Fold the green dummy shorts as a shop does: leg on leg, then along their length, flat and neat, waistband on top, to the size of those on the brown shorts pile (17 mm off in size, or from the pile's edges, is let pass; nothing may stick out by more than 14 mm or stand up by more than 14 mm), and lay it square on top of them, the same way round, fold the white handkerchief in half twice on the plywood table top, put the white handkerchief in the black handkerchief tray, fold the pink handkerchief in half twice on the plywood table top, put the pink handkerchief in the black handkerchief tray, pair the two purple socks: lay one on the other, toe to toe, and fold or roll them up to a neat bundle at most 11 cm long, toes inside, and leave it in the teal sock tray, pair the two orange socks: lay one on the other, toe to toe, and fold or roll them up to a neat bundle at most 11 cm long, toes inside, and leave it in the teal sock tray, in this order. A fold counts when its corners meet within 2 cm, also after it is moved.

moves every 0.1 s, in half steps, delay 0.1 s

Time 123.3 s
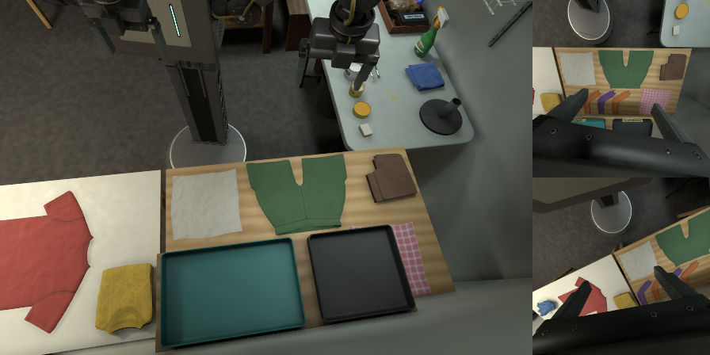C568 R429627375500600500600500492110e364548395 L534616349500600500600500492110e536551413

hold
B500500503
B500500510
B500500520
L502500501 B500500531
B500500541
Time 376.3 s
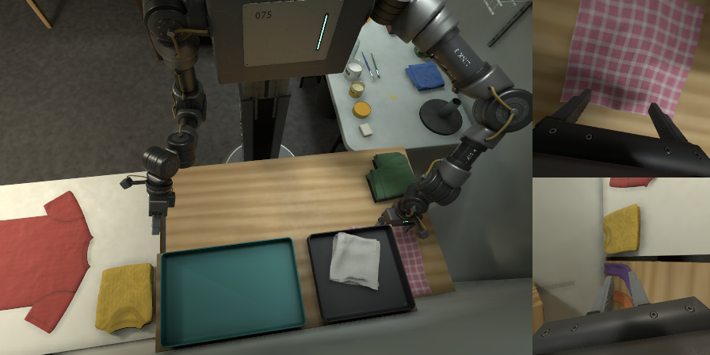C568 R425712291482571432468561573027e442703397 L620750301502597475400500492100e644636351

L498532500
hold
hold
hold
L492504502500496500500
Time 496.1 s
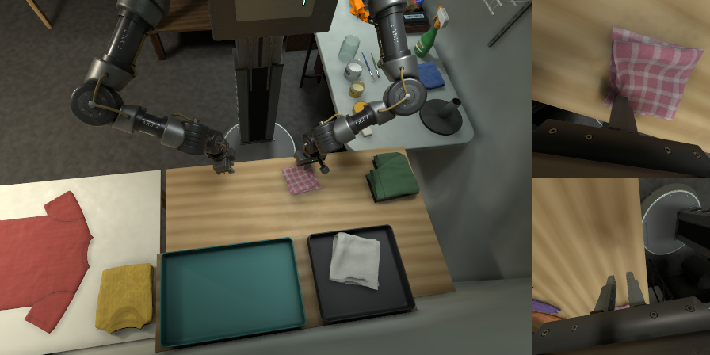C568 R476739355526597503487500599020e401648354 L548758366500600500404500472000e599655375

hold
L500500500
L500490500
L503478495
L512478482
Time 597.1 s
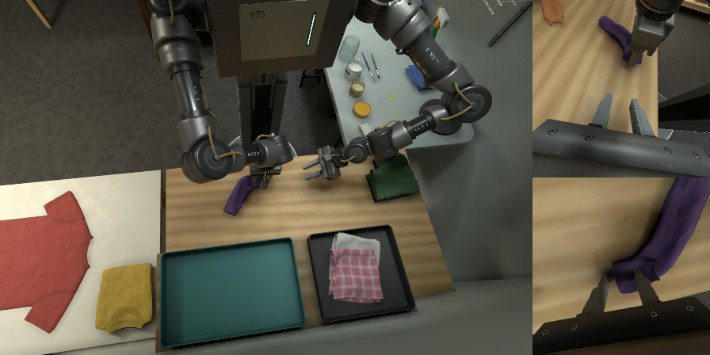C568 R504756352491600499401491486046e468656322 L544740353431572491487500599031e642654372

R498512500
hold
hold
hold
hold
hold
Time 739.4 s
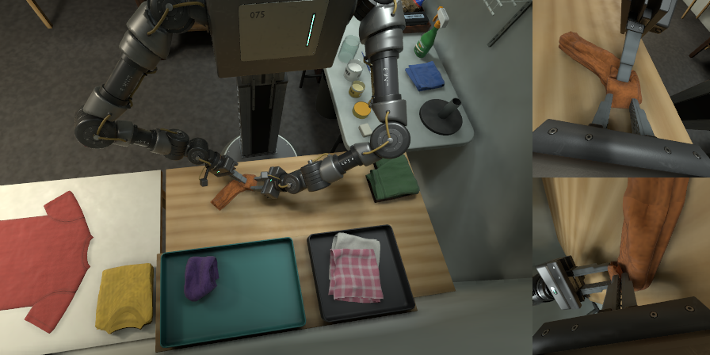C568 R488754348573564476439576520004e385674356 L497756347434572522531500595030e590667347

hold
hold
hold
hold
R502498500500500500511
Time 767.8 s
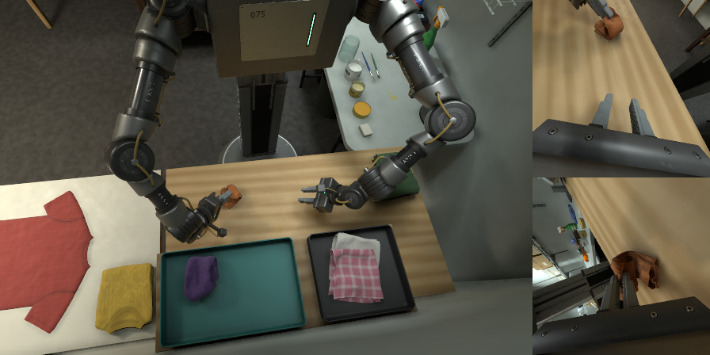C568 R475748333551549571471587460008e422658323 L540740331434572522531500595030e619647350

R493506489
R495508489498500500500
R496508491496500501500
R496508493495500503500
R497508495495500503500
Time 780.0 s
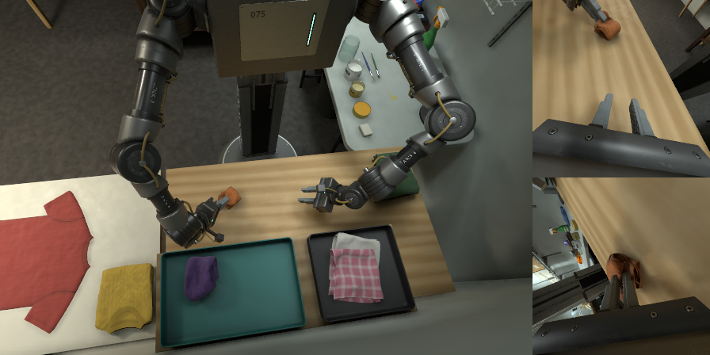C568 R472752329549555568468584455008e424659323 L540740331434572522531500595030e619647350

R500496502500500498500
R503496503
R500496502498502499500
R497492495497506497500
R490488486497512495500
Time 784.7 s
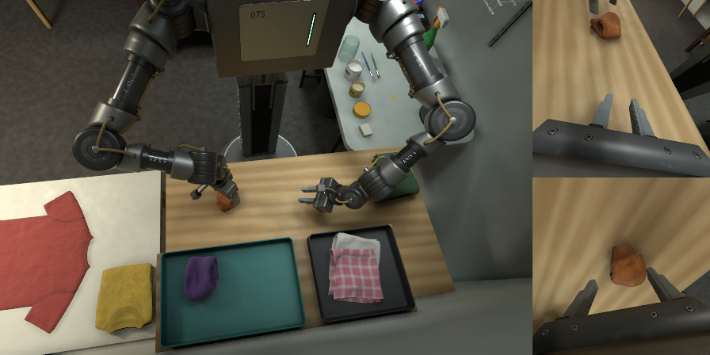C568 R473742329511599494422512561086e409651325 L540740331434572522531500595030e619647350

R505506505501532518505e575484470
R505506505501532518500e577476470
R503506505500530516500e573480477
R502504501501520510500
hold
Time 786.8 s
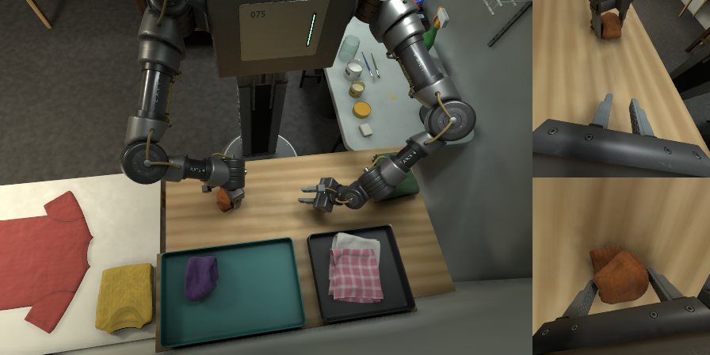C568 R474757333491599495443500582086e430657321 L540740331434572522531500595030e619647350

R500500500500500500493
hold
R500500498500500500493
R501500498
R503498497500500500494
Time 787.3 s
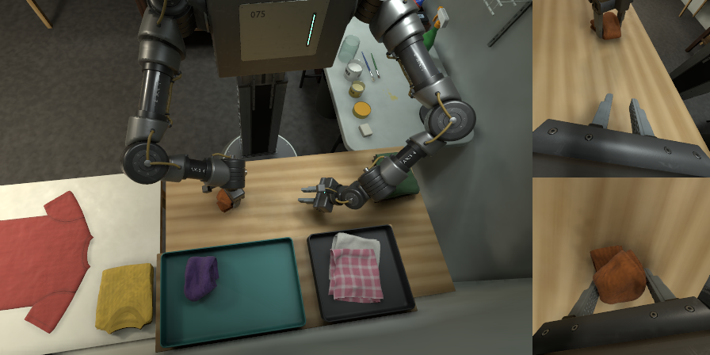C568 R474757333491599495443499582073e430657321 L540740331434572522531500595030e619647350

R503498497
R503500495500500500495
R503500495
R503500497500500500496
R503500497
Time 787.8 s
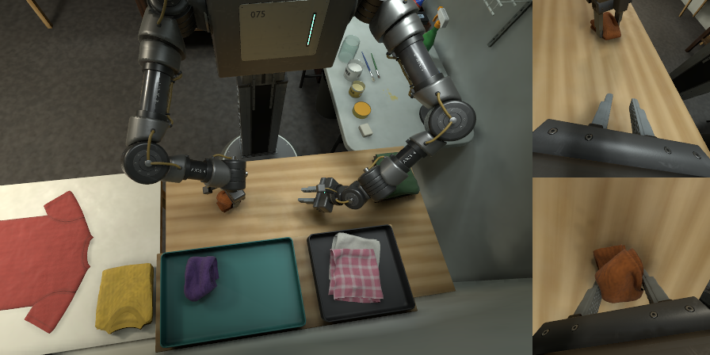C568 R475757332491599495443499582062e431656320 L540740331434572522531500595030e619647350

R503500497
hold
hold
hold
R498496499500500500497
R495494495
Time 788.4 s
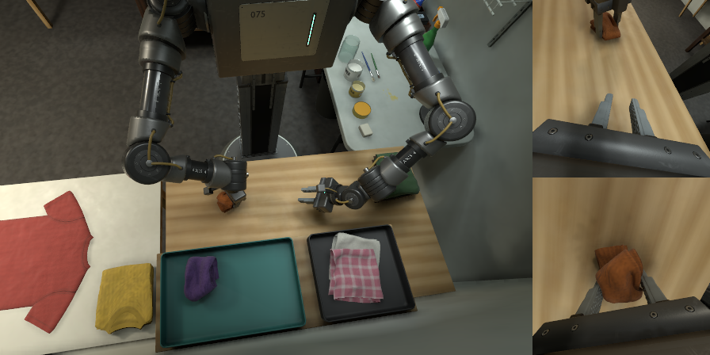C568 R476757331491599495443499582058e432656320 L540740331434572522531500595030e619647350

R492494494501500498500
R490494492504500493500
R487496491506500490500
R485500491506500492500
R488506495505500495500
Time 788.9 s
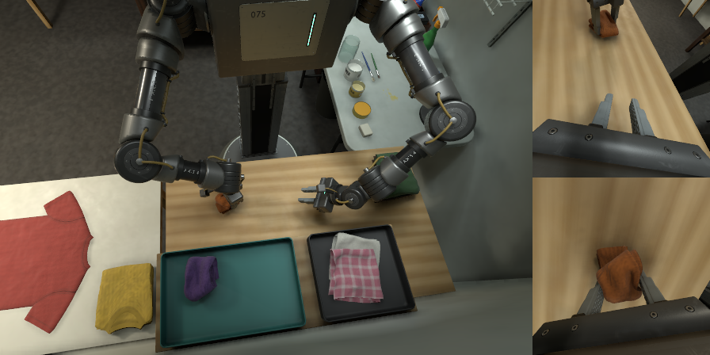C568 R474756329495600497443500582055e426655321 L540740331434572522531500595030e619647350

R493506496503500495500
R498504499
hold
hold
hold
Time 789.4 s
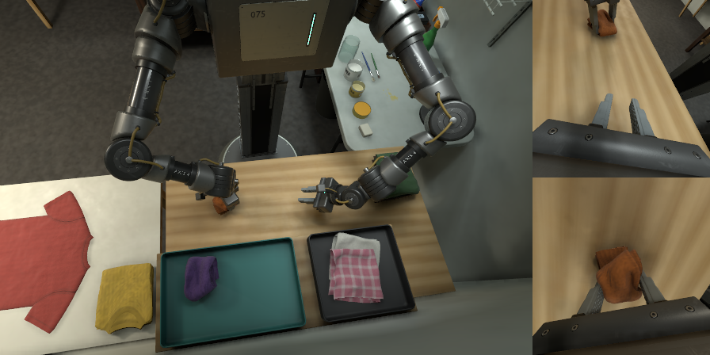C568 R472757329498600499443500582055e422655322 L540740331434572522531500595030e619647350

R500504500499500502500
R500510500
R500510500499500502500
R500508500498500500495
R500504500500500500500
R501502498500500500495
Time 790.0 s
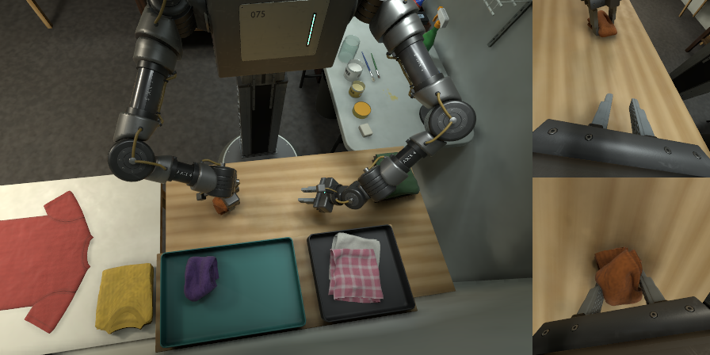C568 R472759328497600498443500582055e423656322 L540740331434572522531500595030e619647350

R500502498500500500497
R500502500
R500502500500500500497
hold
R500502500500500502495
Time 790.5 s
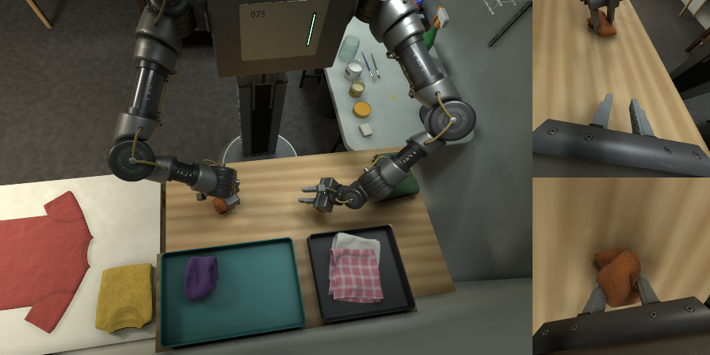C568 R472759328497600498443500582044e423656322 L540740331434572522531500595030e619647350

hold
hold
hold
R498502500502500500496
hold
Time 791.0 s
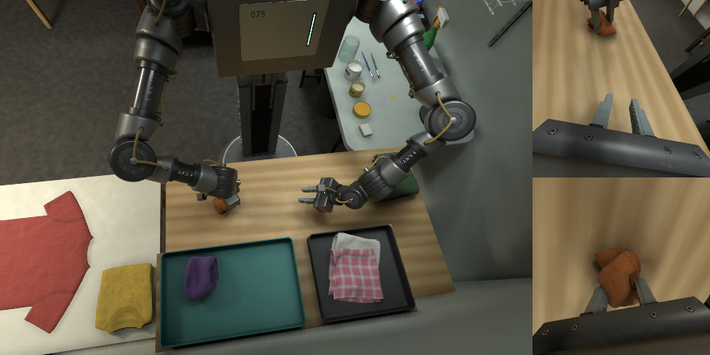C568 R472759328497600498443500582039e423656322 L540740331434572522531500595030e619647350

R498502500500500500500
hold
R500502502500500500496
hold
R500502500500500500497
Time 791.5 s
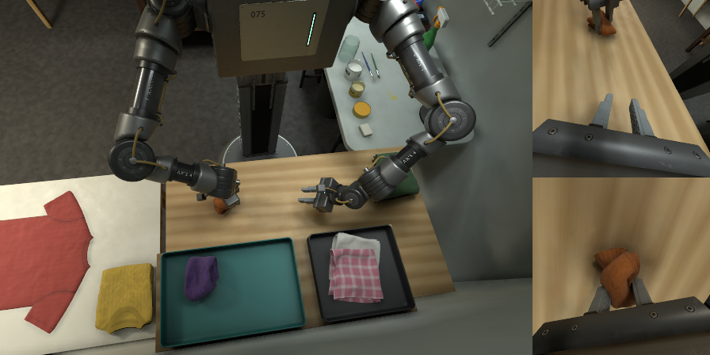C568 R472759328497600498443500582032e423656322 L540740331434572522531500595030e619647350

hold
R500502500500500500497
hold
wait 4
R499502502500500500497
hold
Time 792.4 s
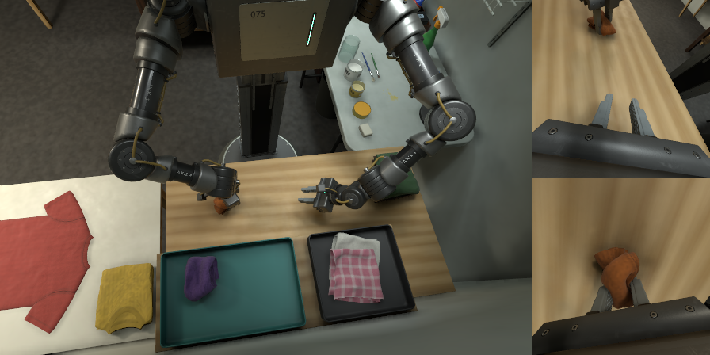C568 R472759328497600498443500582027e423656322 L540740331434572522531500595030e619647350

hold
R500502500
R500502500502500500495
hold
hold
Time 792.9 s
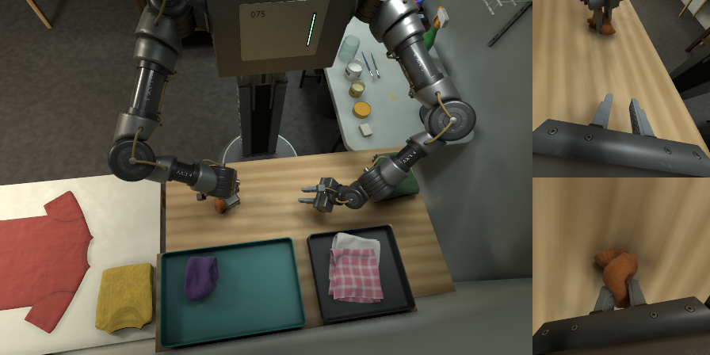C568 R472759328497600498443500582021e423656322 L540740331434572522531500595030e619647350

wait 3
R500498500
R500490500
R500478500499500502500
R502466500499498502500
R504452499497494505500
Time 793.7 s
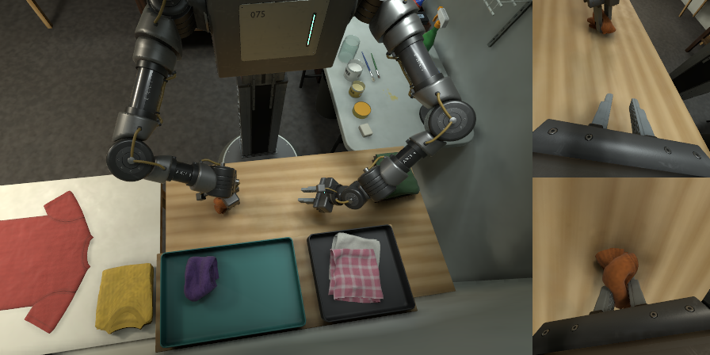C568 R472757328497600498443500582021e423655322 L540740331434572522531500595030e619647350

R503440497497488505500
R503446497497488503500
R500470498
hold
hold
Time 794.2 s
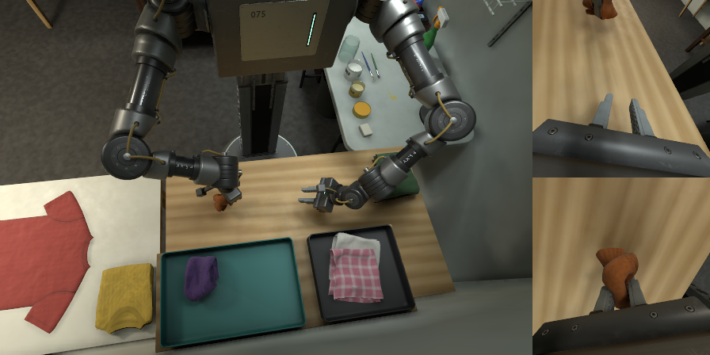C568 R473745328495600496437500578021e424647319 L540740331434572522531500595030e619647350

hold
hold
R502498501e507492496
R502484500500498502500
R503468497499494502500
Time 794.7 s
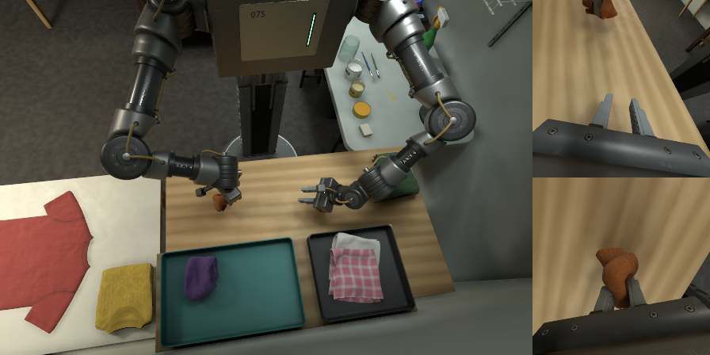C568 R473745328495600496438500578021e424647318 L540740331434572522531500595030e619647350

R505446495498490500500e510456489
R507430494496488501500e518428483
R506422492497486503500e520418482
R508420492497486503500e528412487
R510422489497486503500e524410490
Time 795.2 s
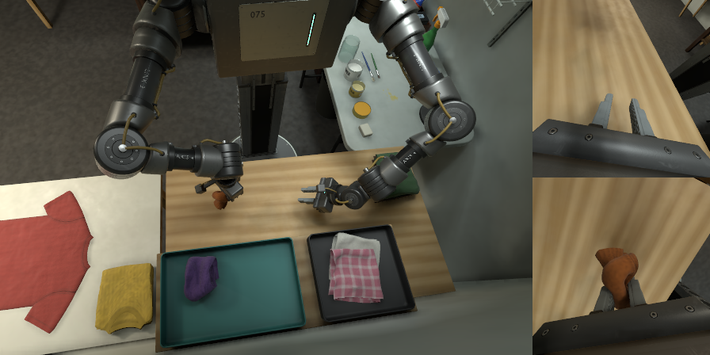C568 R474731326494600493431501573021e428633315 L540740331434572522531500595030e619647350

R510424489497484503500e521418495 Le500498500
R510422489497480503500
R510422489497478503500e511420503
R511420487496476501500e513408509
R513422486496476501500e507414513
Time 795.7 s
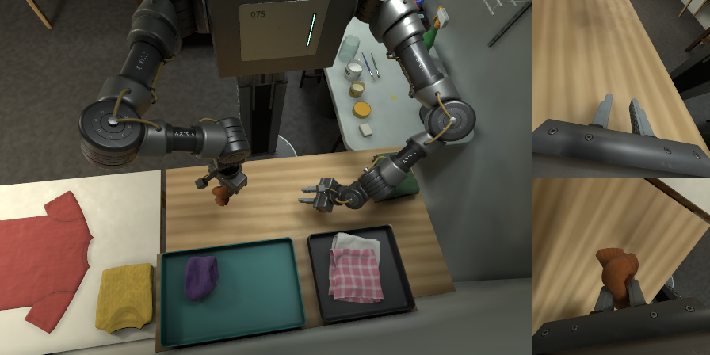C568 R476712323493599488421501561021e432613314 L540741331434572522531500595030e619646350

R513422486497476503500e502428514
R513424486497476503500e500434516
R514424482496476501500
R515426480496476501500
R517428477496476501500e495440522
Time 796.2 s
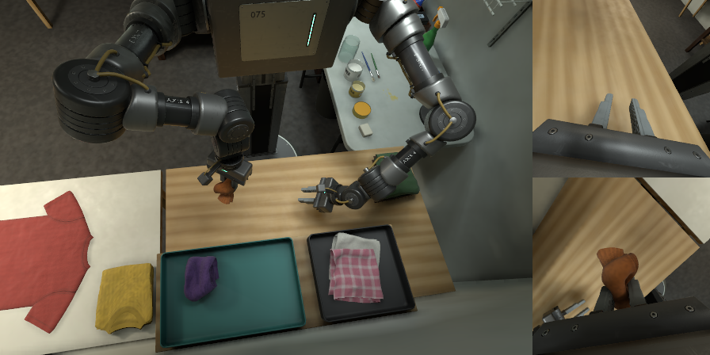C568 R480692320494598484410502543021e433594318 L540740331434572522531500595030e619646350

R518428475496476501500e502428531
R523426469498474500500e502430532
R525426467499474502500e501442529
R527428460498474500500
R528432456496476501500
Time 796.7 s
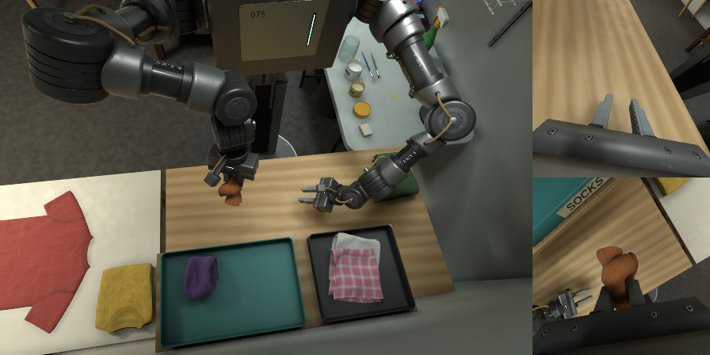C568 R485674313497598480403502522021e432578325 L540740331434572522531500595030e619646350

R526442450496476501500
R526452448498476500500
R525468444498480500500
R524478440499482502500
R524484434500484502500
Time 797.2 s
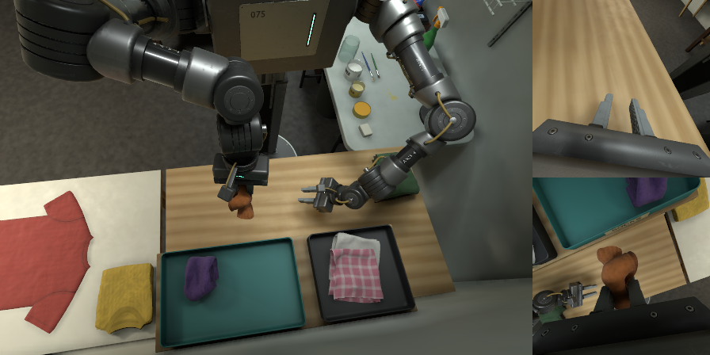C568 R491660300501598478400501502021e434572328 L540740331434572522531500595030e619646350

R527486427500486502500e538502496
R525488421500488502500e544504495
R523490420500490502500
R519496423502492500500
R516504426502494500500
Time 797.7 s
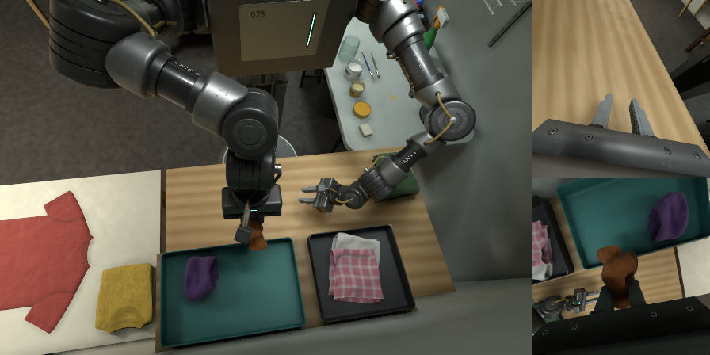C568 R497656281501598480401499490021e444573326 L540740331434572522531500595030e619646350

R512514427504496501500
R513520431504498501500
R512522441504500501500
R507518457
R504510476500500500500
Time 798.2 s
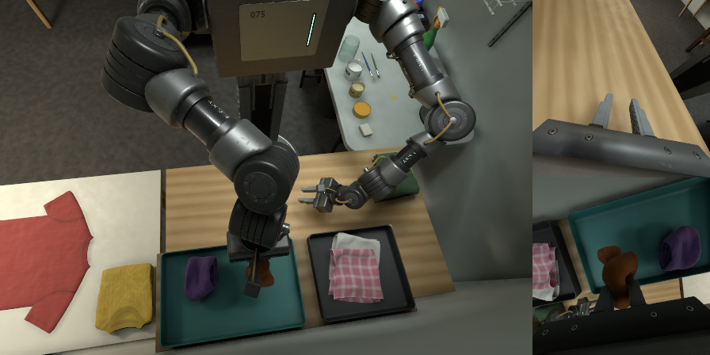C568 R500660264502599484401500487021e459582323 L540741331434572522531500595030e619646350

hold
R498500500500500500500
hold
hold
hold
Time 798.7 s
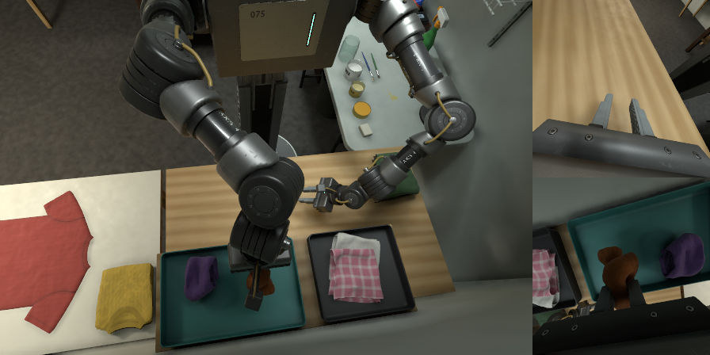C568 R501661261502599485401500487021e462584322 L540740331434572522531500595030e619646350

hold
hold
R499508496
R499518490
R501526487
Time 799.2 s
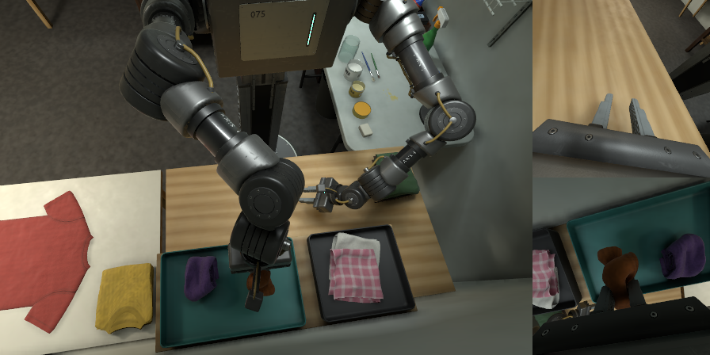C568 R501662260502599485401500487021e463585322 L540740331434572522531500595030e619646350

R501526487502500500500
R500524492
R499524494
R499524496500500502500
R497524497
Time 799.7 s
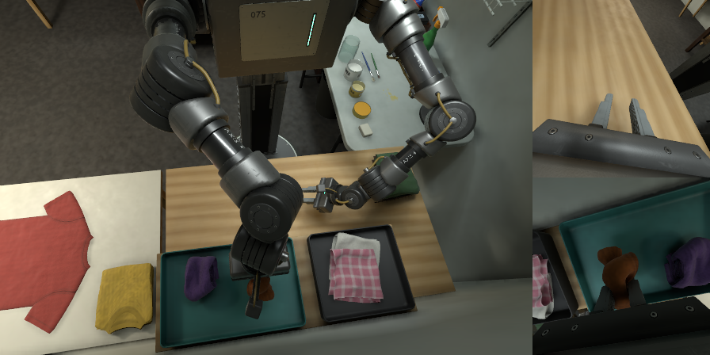C568 R501669258502599486401500487021e465590320 L540740331434572522531500595030e619646350

R500524498502500500500
R498526500502500500500
R499526502
R497526505502500501500
R498526509504500501500e500530492
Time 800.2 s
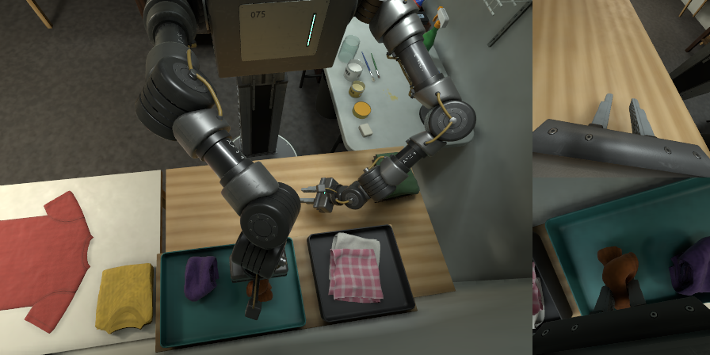C568 R500675258501599487401500487021e465594319 L540740331434572522531500595030e619646350

R498528509504500501500e500528492
R498524507
R499518504
hold
R500502502
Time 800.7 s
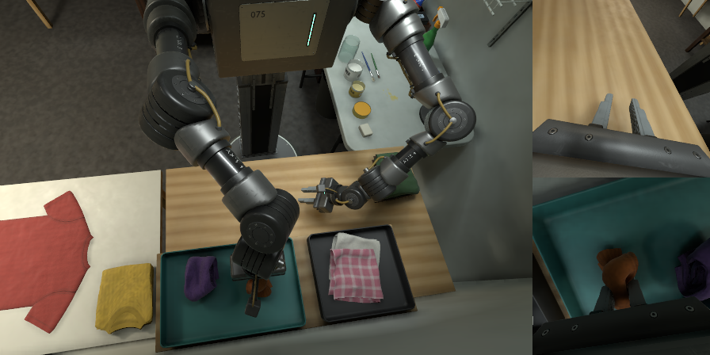C568 R500681259501599489401499487021e465599318 L540741331434572522531500595030e619646350

hold
hold
hold
hold
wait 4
R500500500502500500508
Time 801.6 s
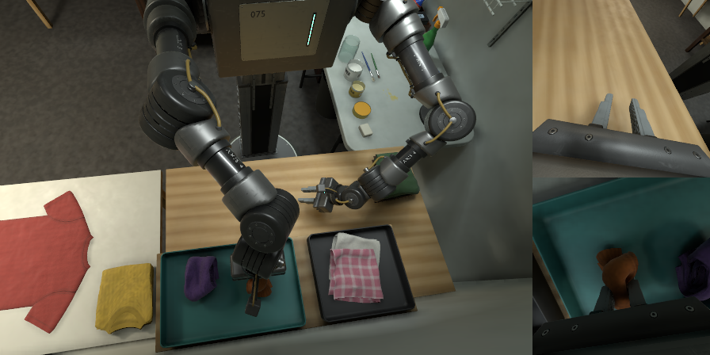C568 R500681259501599489401499487021e465599317 L540740331434572522531500595030e619646350

hold
R500500500500500500500
hold
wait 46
R498500500500500500510
hold
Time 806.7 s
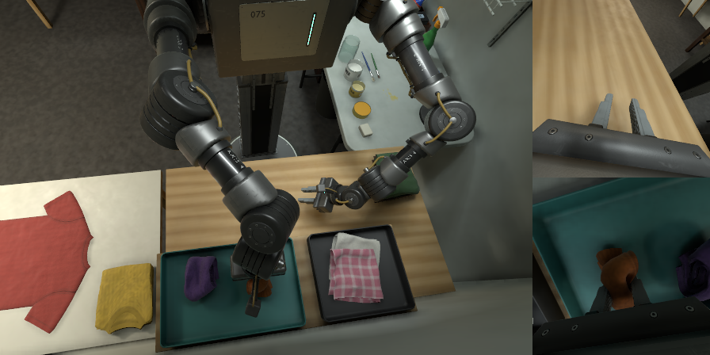C568 R500681259501599490401499487029e465599317 L540740331434572522531500595030e619646350

hold
hold
R500498502500500500512
hold
R500500500
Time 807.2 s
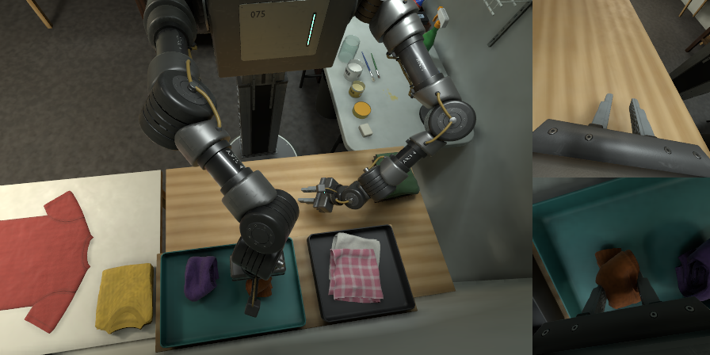C568 R500681259501599490401499487051e465599317 L540740331434572522531500595030e619646350

hold
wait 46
R500498500500500500514
hold
hold
hold
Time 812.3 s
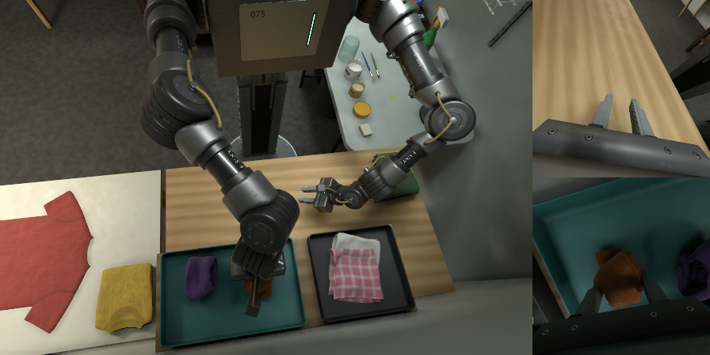C568 R500681259501599490401499487065e465599317 L540740331434572522531500595030e619646350

R500500500500500500514
hold
hold
hold
R500500502500500500514
hold
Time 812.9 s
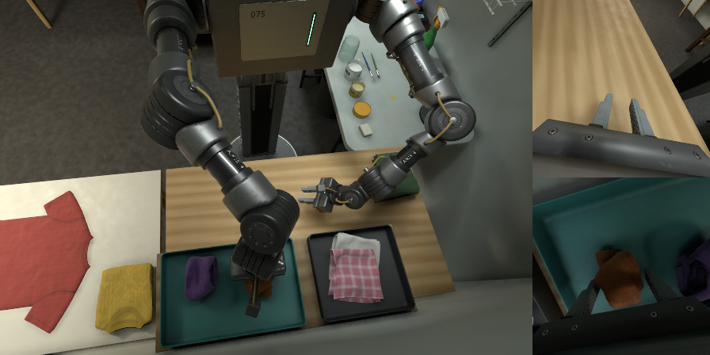C568 R500681259501599490401499487079e465599317 L540740331434572522531500595030e619646350

hold
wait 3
R502488500500500500508
R504476501500500500510
R505468503
R503468503498500500500
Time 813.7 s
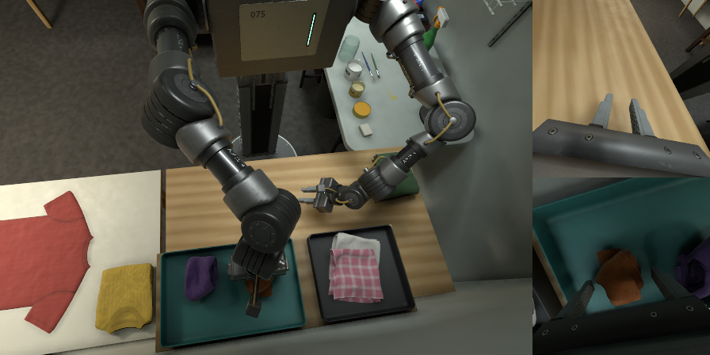C568 R501679259501599490401499487103e466598318 L540740331434572522531500595030e619646350

R501466504498500499500
R499464504496500499505
R497458511494500500500
R497454519491500498500
R497452530489500499500
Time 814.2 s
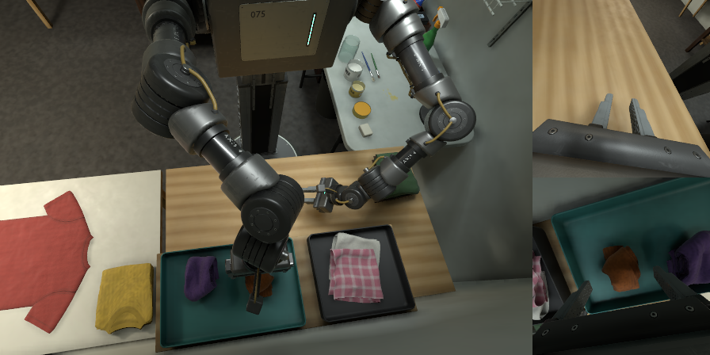C568 R501670260501599487401499487108e463591319 L540741331434572522531500595030e619646350

R495454536487500499500
R494460541487500497500
R492468541487500497500
R489474544487500497500
R487478547487500499500
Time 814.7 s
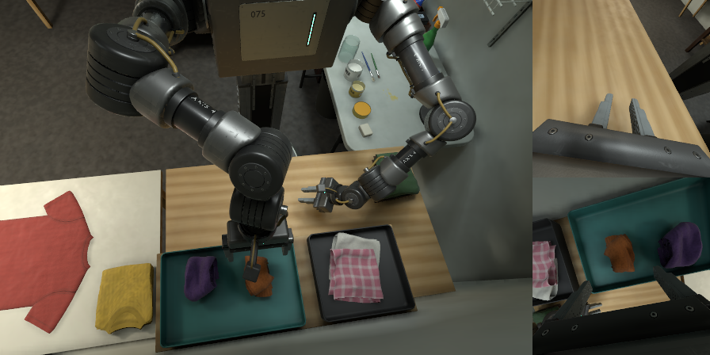C568 R500660269503597476401500487108e449581322 L540740331434572522531500595030e619646350

R486482551487500499500
R486488551489500499500
R490492534
hold
R500500500500500500500
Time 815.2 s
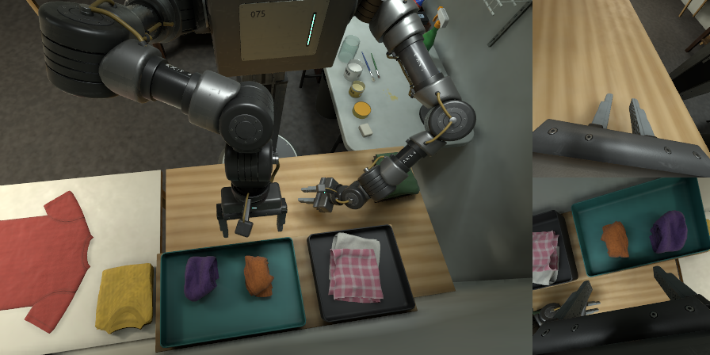C568 R497655281504594466401500487108e439576324 L540740331434572522531500595030e619646350

hold
hold
R501500489500502500500
R502502475502506500489
R506504457502510500500
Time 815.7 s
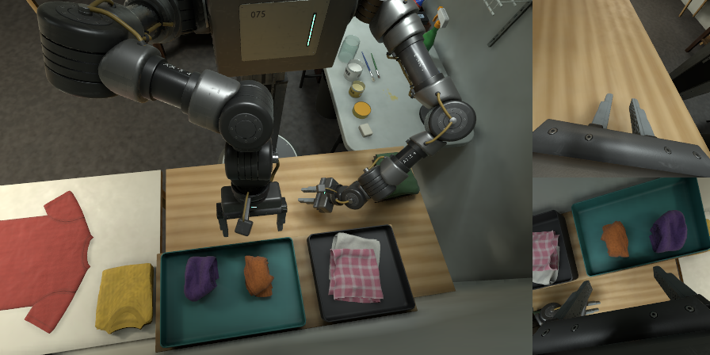C568 R497655280504594466401500488108e439576324 L540740331434572522531500595030e619646350

R509508446502512501479
R509510440500514502500
R510512442500516500491
R507516447502516500500
R506520451502516500491
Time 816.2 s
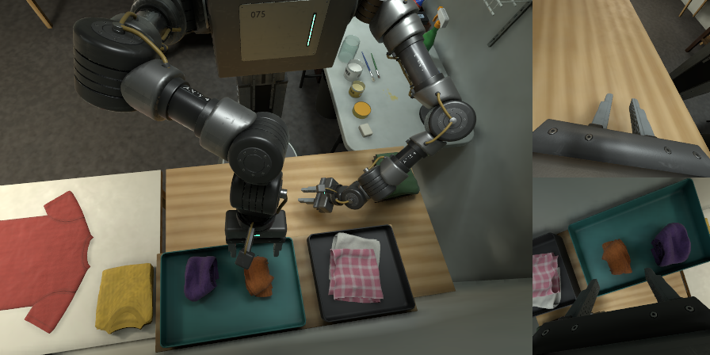C568 R499658267500595468400499498078e448581322 L540741331434572522531500595030e619646350

R505532453502516500500
R505538455500516500496
R501538463500514500500
R500528475500510500500
R499514488500506500500
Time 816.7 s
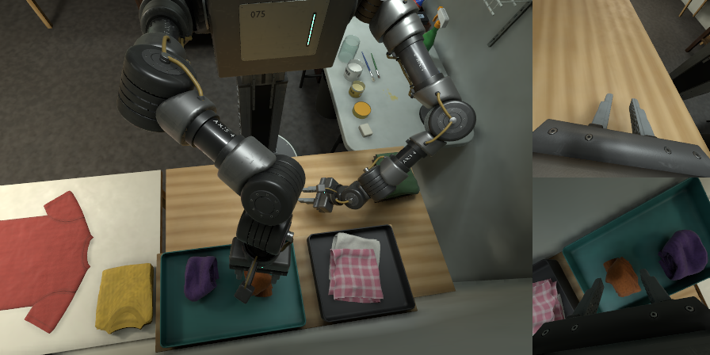C568 R500665255496595470401499512065e460590319 L540741331434572522531500595030e619646350

hold
hold
R500500502
hold
R501510496500500500504
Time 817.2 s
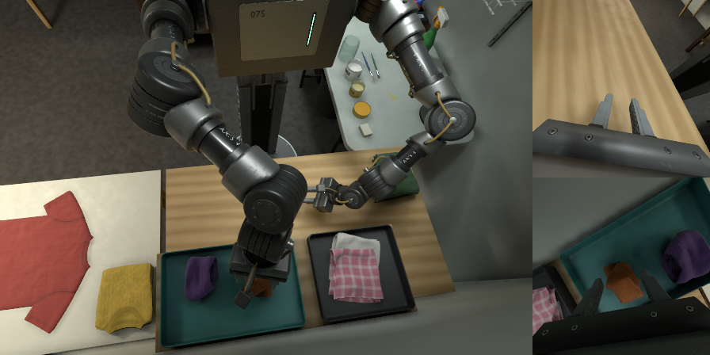C568 R499667254495595470401499515065e462592319 L540740331434572522531500595030e619646350

R502524491
R501536489
R501540489
R500534494500500500494
R499522496
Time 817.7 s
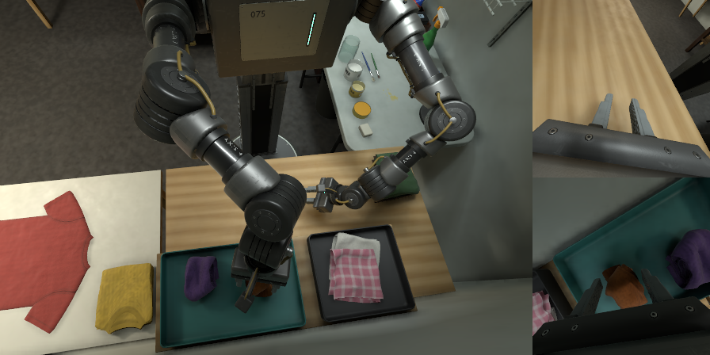C568 R500673252495595470401499515069e463596318 L540740331434572522531500595030e619646350

R498510499498500500484
R496502501
R497500503500500500490
hold
hold
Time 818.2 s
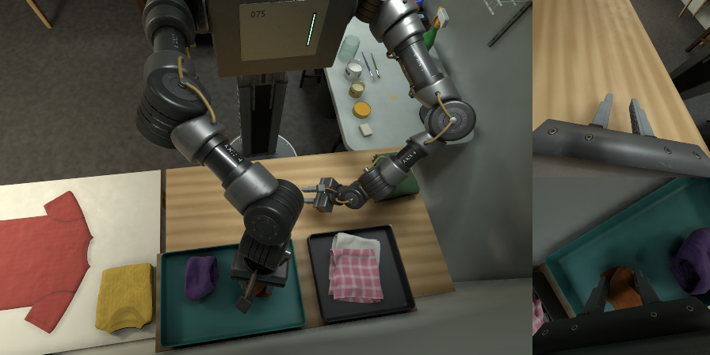C568 R499676252495595470401499515042e463598317 L540740331434572522531500595030e619646350

hold
R500500500500500500490
hold
hold
hold
R498500500500500500493
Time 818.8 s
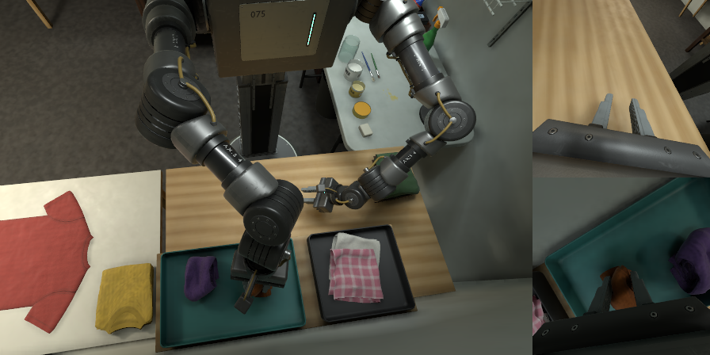C568 R499676252495595470401499515033e463598317 L540740331434572522531500595030e619646350

hold
R500498500500500500497
hold
R500500500500500500495
hold
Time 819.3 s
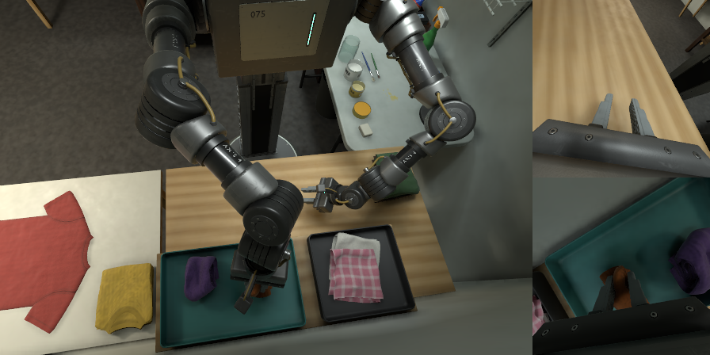C568 R499676252495595470401499515023e463598317 L540740331434572522531500595030e619646350

hold
hold
R500498500500500500495
hold
hold
